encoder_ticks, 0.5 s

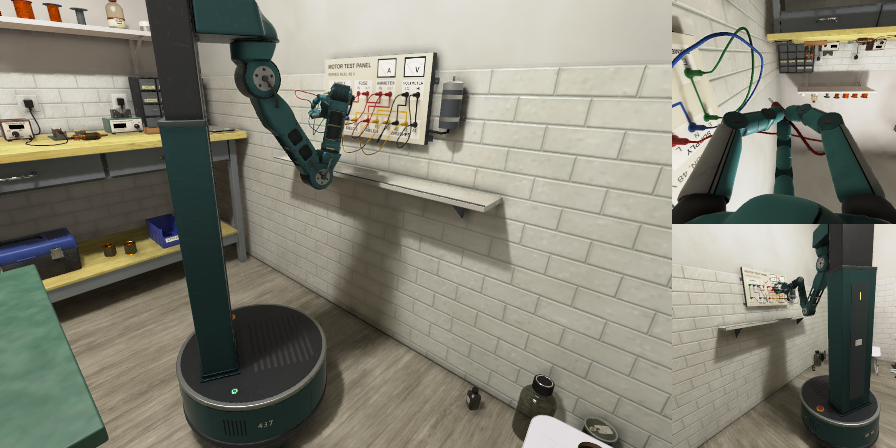R joints -13 26 141 57 -108 -79, 320 293 1049, -36 93 -9, -81 -26 53, 5, tips 0 -9 151, 9 5 152, -11 6 152. Torso joints 518. Base. Camera -40 -1054 1133, 30 88 -37, 95 -32 1
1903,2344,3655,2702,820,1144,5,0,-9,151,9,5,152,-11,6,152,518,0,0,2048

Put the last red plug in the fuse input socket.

1906,2617,3622,2591,807,842,0,0,-7,150,3,1,148,-4,2,148,518,0,0,2048
